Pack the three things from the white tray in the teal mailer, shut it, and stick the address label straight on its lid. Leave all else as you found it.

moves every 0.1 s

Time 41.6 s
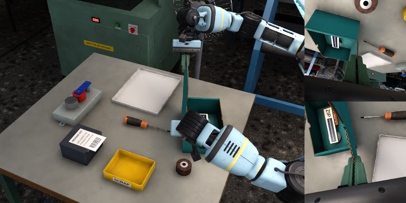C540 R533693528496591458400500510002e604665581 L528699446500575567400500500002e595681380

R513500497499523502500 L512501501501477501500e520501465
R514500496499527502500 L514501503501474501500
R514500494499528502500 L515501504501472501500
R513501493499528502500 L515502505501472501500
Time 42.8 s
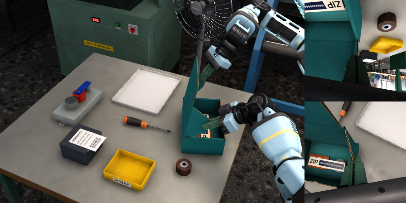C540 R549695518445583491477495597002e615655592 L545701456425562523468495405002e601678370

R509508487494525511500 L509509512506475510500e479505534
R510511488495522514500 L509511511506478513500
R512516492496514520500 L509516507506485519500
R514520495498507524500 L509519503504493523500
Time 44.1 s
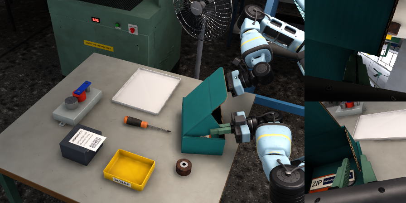C540 R558706512412547507510504599024e607660583 L552711460402519501500504400002e593691385

R511494499e502491500
R523486498500500500538
R528474498501498499500
R525465499503496497500
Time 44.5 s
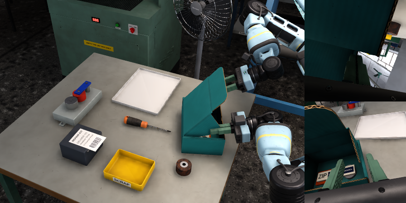C540 R567698512412548506508503600054e609655583 L552711460402519501500504400002e593691386

R518458501508489493500
R511456500512482490500e525485526
R506457499514478488500e519498524
R503462499515477487500e513500516
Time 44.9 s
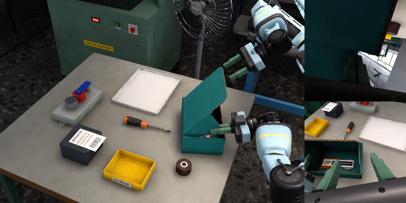C540 R572679512421561493480485597062e618648592 L552711460402519500500504400002e593691386

R501466498515477488500e505502506
R499468496515477488500e500498498
R497471495516477487500
R495471494516477488500
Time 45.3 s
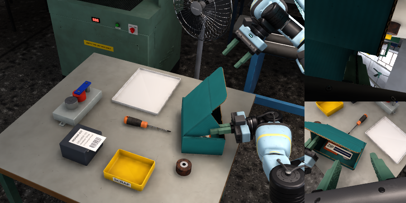C540 R572666510439578485445472579062e619647592 L552711460402519500500504400002e593691386

R491474493516478488500
R486477491515478488500
R481485488515477487500
R476493486516477488500
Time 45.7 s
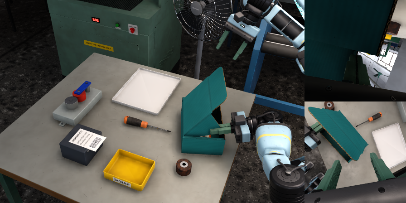C540 R565657505460591487417471548062e614641580 L552711460402519500500504400002e593691386

R473505484516477488500e483493456
R471515483515478488500e484497454
R469525482514480489500
R472532481511483491500
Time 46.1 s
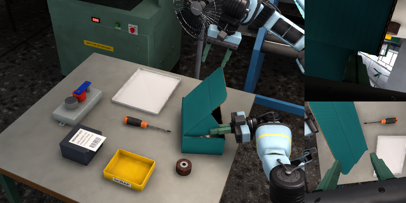C540 R553665497480598498403481513062e606641559 L552711460402519500500504400002e593691386

R488530484507490495500
R507526490503496499500
R518525495
R520529498
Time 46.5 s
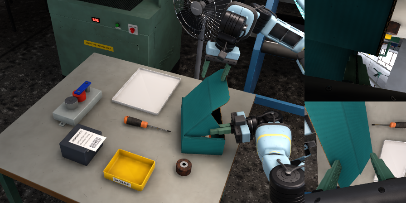C540 R556677493483598501402483506062e603646556 L552711460402519500500504400002e593691386

R514533499
R505538500
R495538501
R486535501500501500490
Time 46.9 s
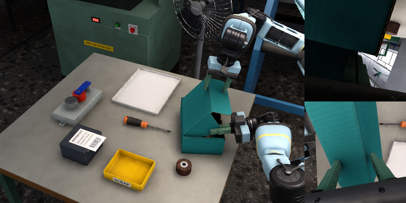C540 R557692493483599501402483506062e601653561 L551711460402519500501504400002e593691386

R482528501
R482522501
R488515501
R494507501500500501500
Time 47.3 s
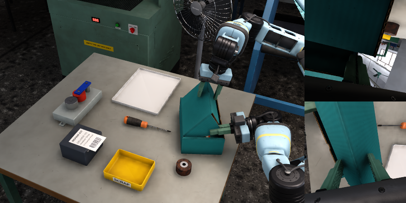C540 R552698493483599501402483506052e599657559 L551712460402520500501503400002e593691386

hold
hold
R499502501 L500499501501501501518
hold
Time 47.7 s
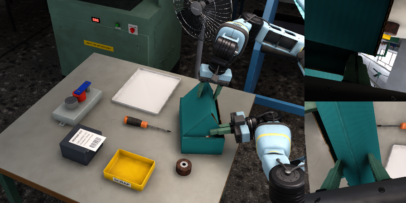C540 R552698493483598501402483506053e599658560 L551711460402520500501503400011e593691386

hold
hold
L502500499
L513498499
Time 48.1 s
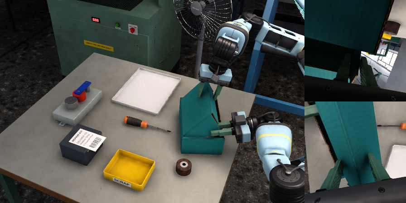C540 R552698493483598501402483506053e599658560 L553711460402519500500504400020e593691386

L524495499500500499540
R501504501500500503500 L530490499500500493540e498497505
R503506500500500506500 L528484498499500487540e497489504
R505511500501500511500e504498512 L517476495497501482533e500480496
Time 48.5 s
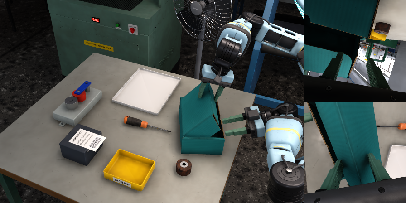C540 R553700493476597501403476506053e599658561 L565705460405532501500503400057e592689387

R508514500501501516500 L506472492495503477500e504473490
R509517500501501519500 L498466486490507477500e510459476
R509519500501500520500 L493461479486511480500e518451467
R507520500502500520500 L485464471483515486500
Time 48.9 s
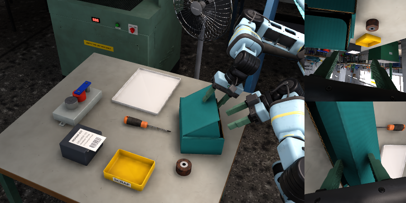C540 R557707493449586503414449505053e601657567 L563689452420560504486488402069e596673378

R506519500502500519500 L476475464481519492500
R506514499500500508500 L468492460480521497500
R505507499499500494500 L464504461480521501500
R504502500499500485500 L462514465479521504500
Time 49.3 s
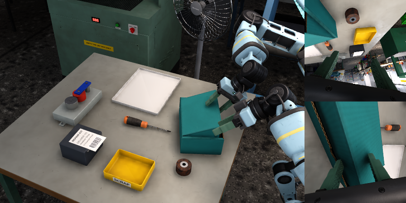C540 R559712493445583504417445505053e601659568 L549687435424564509458461418069e608671361

R503500500499500482523 L460519469478520506500
R504499500499500481500 L458523472477519506500
R506499500499500480500 L456523474476518505500
R507499499498500481500 L454522475476517504500
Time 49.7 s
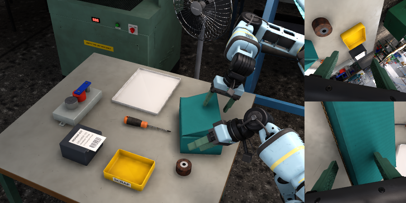C540 R561711493471596502405471506076e600660567 L531696423422562508443434451069e614676355

R510500499498500482500 L452521477476515503500
R509506499499500484500 L450519480477513502500
R508514499499500487500 L448517482479512500500
R505518500500500492500 L447513484482510499500e478497524
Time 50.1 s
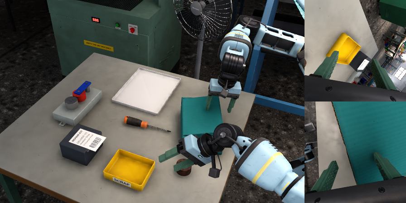C540 R565715492492600500401492506076e598664565 L508704413423563503437424486069e608678360

R503516500 L448510487485507499500e477496528
R501513500 L457505491490505500500e480497526
R501510500 L468503495495502500500
R500506500 L482501498
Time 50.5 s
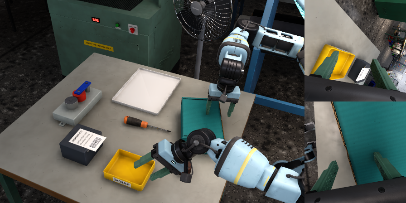C540 R565719492493600501400493506076e598667565 L492707409423564500436423500069e600677371

R500503500 L494500501
hold
hold
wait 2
L499500501
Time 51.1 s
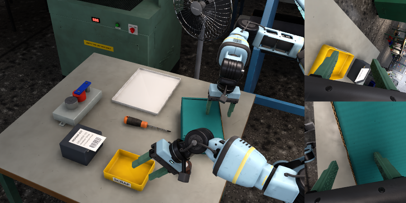C540 R565719492492600501400492506076e598667565 L491707409423564500436423500069e599677372

L498501501
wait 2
L500500500
hold
R500499501499500499460 L500500496
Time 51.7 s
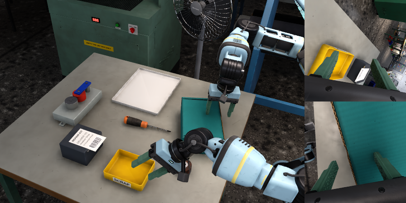C540 R565719492492600501400492506076e598667565 L491707409423564500436423500069e599677373

R498489502498500499460 L500502484
R494480503495500499460 L501504471
R486478507487500500460 L501505460500501500500
R480482512481500500463 L501506459
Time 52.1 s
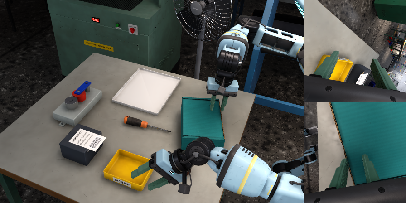C540 R562713494493599491400494507023e599667569 L491708398423564500436423500069e602679367

R476484515478499500500e511512533 L501504470
R476485514478499500500 L500502483
R476484513478499500500 L500501493
R477484513478499499500
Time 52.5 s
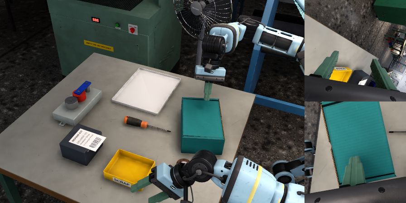C540 R553706499494593463400496507000e603673582 L491709389423564500436423500069e605680364

R477484514478500499500
R478485514479500500500
R481486511482499500500
R486489508486499500500
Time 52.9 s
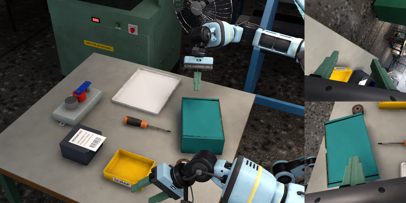C540 R543699506495576435400499507000e606680586 L491709389423564500436423500069e605680364

R492495504493500500500
hold
hold
hold
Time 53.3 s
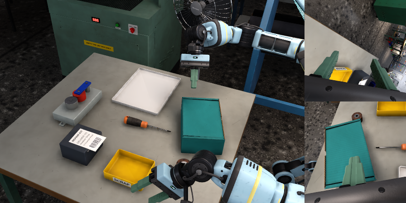C540 R541697507496569428400500506000e606682587 L491709389423564500436423500069e605680364

hold
B501501499
B502505491
B503511479
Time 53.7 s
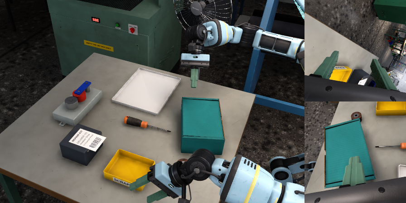C540 R541697509494570428400500508000e606682587 L489709392423564502436423502069e604680364

B505518467
B507524456
B509529447
B510531442
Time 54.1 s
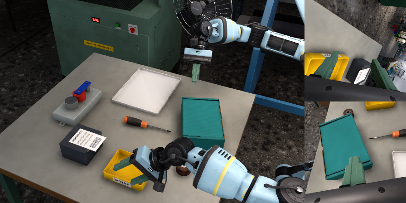C540 R542697519484570430402500522000e617682587 L475709410424564512437423510069e586680367

B510532440
R500500500 B510532440
B510531443
B509527449
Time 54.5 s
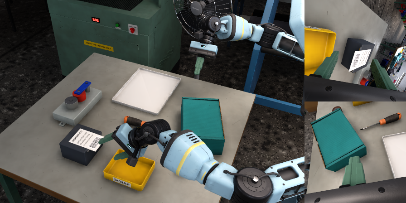C540 R546697532472570434408500539000e632682586 L460709437428564526439423522069e562680375

B507522458
B505516469
B503510482
hold
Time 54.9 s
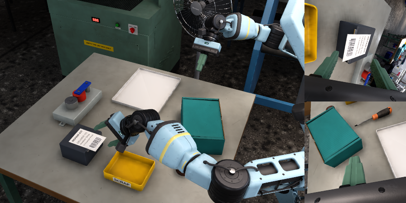C540 R548697538467570436411500546000e640682584 L455709450430564531441423526069e549680381

hold
hold
hold
hold
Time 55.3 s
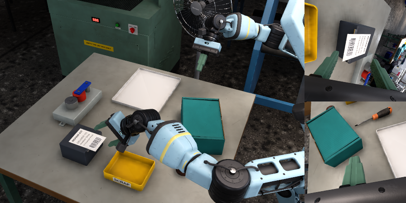C540 R548697538467570436411500546000e640682584 L455709450430564531441423526069e549680381

L495506502
L490510504
L488513505
L487513505
